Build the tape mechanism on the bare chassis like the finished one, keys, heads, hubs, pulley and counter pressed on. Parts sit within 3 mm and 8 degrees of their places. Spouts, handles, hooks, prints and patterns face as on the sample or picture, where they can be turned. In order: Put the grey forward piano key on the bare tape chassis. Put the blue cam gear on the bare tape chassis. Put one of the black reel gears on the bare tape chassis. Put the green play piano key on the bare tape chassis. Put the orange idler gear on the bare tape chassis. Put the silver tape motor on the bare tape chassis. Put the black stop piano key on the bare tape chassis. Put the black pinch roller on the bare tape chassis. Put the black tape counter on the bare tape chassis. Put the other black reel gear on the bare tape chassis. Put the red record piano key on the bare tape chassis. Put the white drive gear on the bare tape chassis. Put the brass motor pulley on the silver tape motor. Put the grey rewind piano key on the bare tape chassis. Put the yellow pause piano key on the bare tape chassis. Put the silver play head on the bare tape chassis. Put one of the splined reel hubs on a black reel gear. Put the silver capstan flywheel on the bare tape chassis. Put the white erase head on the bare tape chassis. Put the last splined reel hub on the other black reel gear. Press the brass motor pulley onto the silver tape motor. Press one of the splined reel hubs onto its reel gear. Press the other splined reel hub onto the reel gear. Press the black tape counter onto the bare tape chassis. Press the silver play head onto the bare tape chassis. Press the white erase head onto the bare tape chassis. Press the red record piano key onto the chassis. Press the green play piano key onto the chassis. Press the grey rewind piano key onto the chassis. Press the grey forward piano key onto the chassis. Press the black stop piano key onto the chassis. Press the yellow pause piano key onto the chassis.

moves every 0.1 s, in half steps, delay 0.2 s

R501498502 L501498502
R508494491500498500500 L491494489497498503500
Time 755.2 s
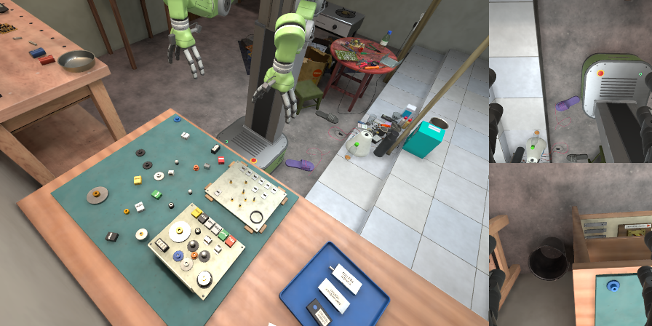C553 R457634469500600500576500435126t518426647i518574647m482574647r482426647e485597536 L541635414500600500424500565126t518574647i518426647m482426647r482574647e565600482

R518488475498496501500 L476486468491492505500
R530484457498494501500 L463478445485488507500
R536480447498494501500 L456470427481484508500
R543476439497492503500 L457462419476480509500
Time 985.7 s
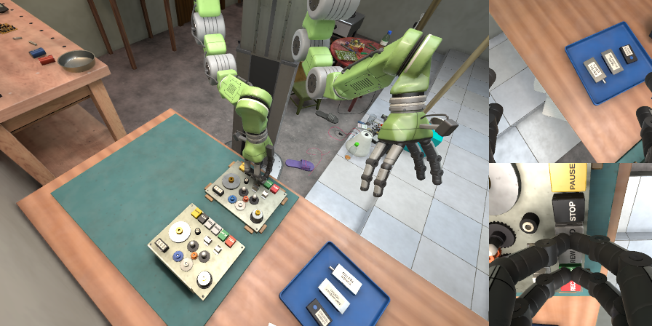C553 R530656357519597485562500579000t518493647i518506647m482507647r482493647e493615436 L596601316514577438403500477126t518574647i518426647m482426647r482574647e577605411

R475498526t500537470i500452454m500451452r500550452
R478500523t500536471m500451453r500549453
R486510514i500453455
R493522505
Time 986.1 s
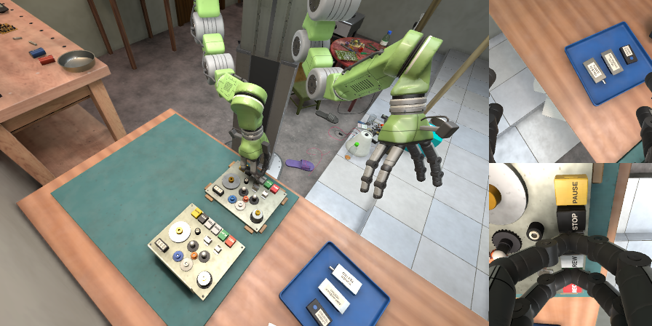C553 R526655360519597485562500579000t518495645i518504645m482505646r482496645e491616440 L596601316514577438403500477126t518574647i518426647m482426647r482574647e577605411

R497528503
R499526504t500530478i500458464m500456462r500543462
R499520504t501534472i500453455m500452453r500548453
R499510503t501534473
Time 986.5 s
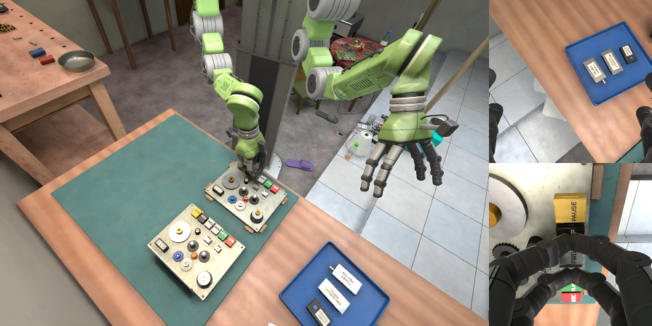C553 R524656361519597484562501579000t518496644i518504645m482505646r482496645e490617441 L596601317514577438403500477126t518574647i518426647m482426647r482574647e577605411

R500496500t501535473m500451453
R497484503
R487484511
R478490521
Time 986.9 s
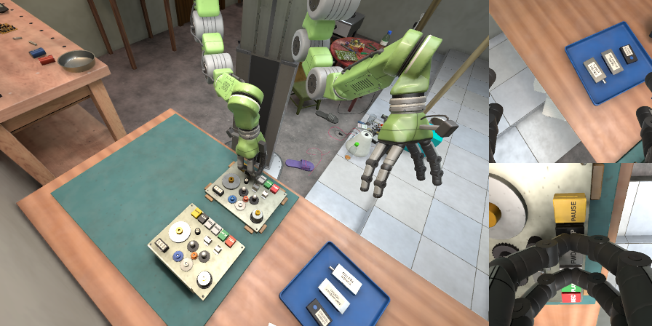C553 R524656360519597485562500579000t519495645i518504645m482505646r482496645e491617441 L596601316514577438403500477126t518574647i518426647m482426647r482574647e577605411

R475496524
R478500521
R488512513
R496522506
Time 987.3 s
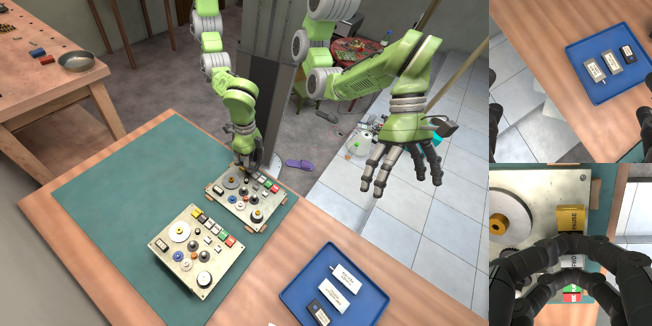C553 R520654364519597485562500579000t519495645i518504645m482505646r482496645e488618445 L596601316514577438403500477126t518574647i518426647m482426647r482574647e577605411

R499526503t499533475i500456460m500454458r500545458
R498524505t499527481i500461469m500460467r500540467
R498520505t499534473i500454456m500452453r500547453
R499510503t500534473
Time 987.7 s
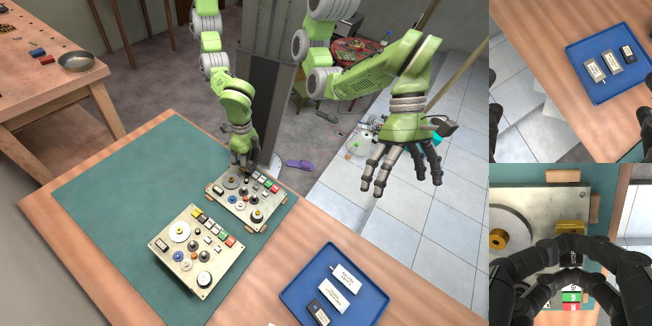C553 R519656365519597484562501579000t519496644i518504645m482505646r482496645e488619446 L596601317514577438403500477126t518574647i518426647m482426647r482574647e577605411

R500496500i500453456
R500484500
R500476500t500535473r500548454
R499478504m500451454
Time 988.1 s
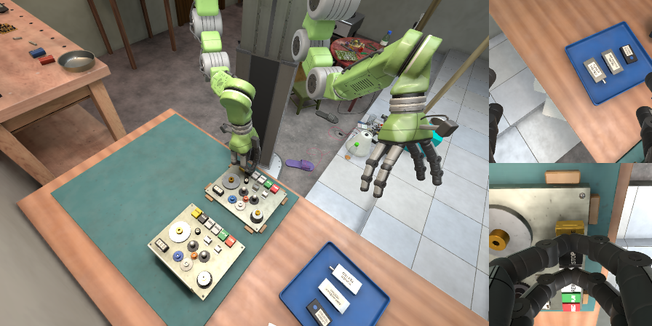C553 R519656364519597485562500579000t518495644i518504645m482505646r482496645e488618445 L596601316514577438403500477126t518574647i518426647m482426647r482574647e577605411

Re502514489
Rm500451453r500548453
R498498501
hold
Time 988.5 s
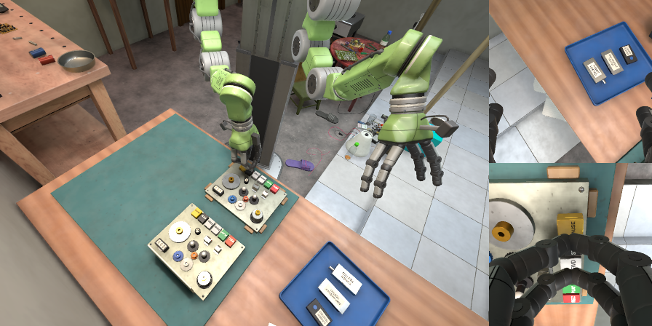C553 R520653365519597485562500579000t518495644i518504645m482505646r482496645e488618444 L596601317514577438403500477126t518574647i518426647m482426647r482574647e577605411

R498494501t500533474i500455457m500453455r500546455
R499478503t500517487i500472478m500470476r500529476
R493460505500502500500t500483500i500510499m500509498r500491498
R475442507t501463502i500540503m500538501r500460502
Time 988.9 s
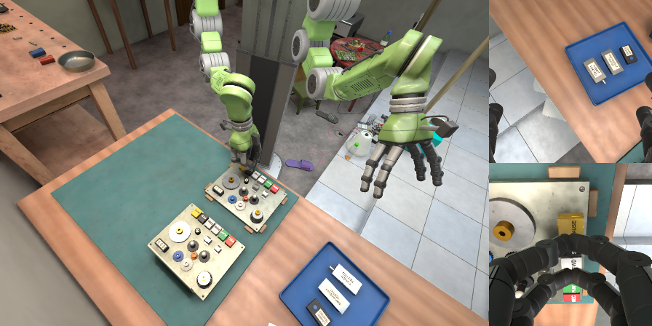C553 R519652364519597485562500579000t518495644i518504644m482505646r482496645e488617444 L596601316514577438403500477126t518574647i518426647m482426647r482574647e577605411

R455436510t500462503i500543505m500541503r500458503
R436444512t500475501i500533503m500532502r500467502
R431462514m500513499r500487499
R446486511t500499500i500504499m500503499
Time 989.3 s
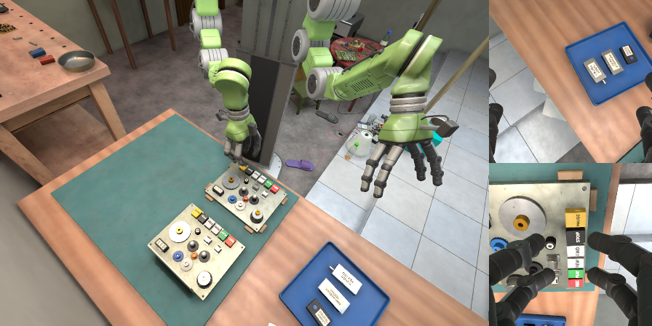C553 R513641365519597484563500578062t518459647i518538648m482538647r482462647e486612444 L596601316514577438403500477126t518574647i518426647m482426647r482574647e577605411

R470504506i500500499
R489508504r500501500
Rt500501500m500499500
hold
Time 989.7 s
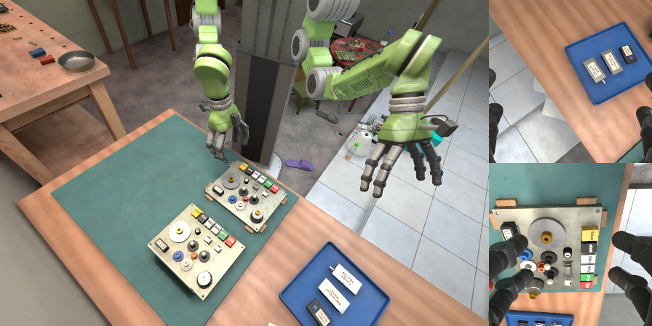C553 R504638367519597485563500578073t518455646i518544647m482544646r482455646e483612446 L596601316515577438403500477126t518574647i518426647m482426647r482574647e577605411

hold
Rt500501500i500499500m500499500r500501500
hold
hold
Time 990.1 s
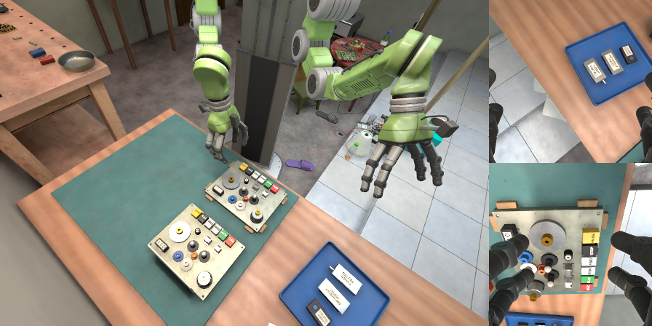C553 R504639367519597485563500578072t518456646i518544647m482544646r482456647e483612446 L596601316514577438403500477126t518574647i518426647m482426647r482574647e577605411

hold
hold
hold
hold
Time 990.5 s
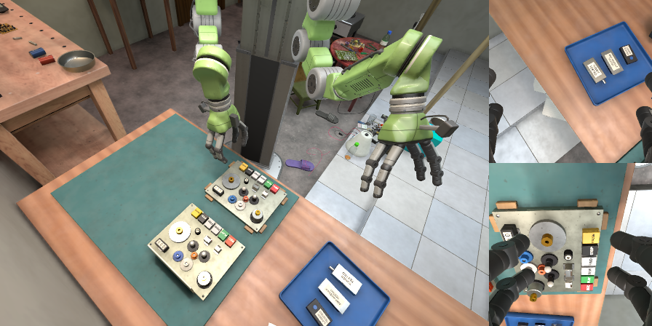C553 R504639367519597485563500578070t518457646i518543647m482543646r482456647e483612446 L596601316514577438403500477126t518574647i518426647m482426647r482574647e577605411

hold
hold
hold
hold
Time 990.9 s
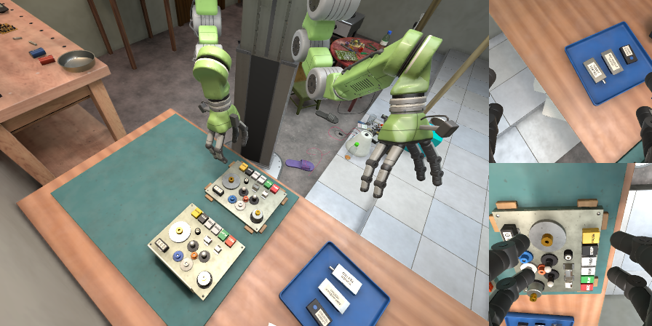C553 R504639367519597485563500578070t518457646i518543647m482543646r482456647e483612446 L596601316514577438403500477126t518574647i518426647m482426647r482574647e577605411

done
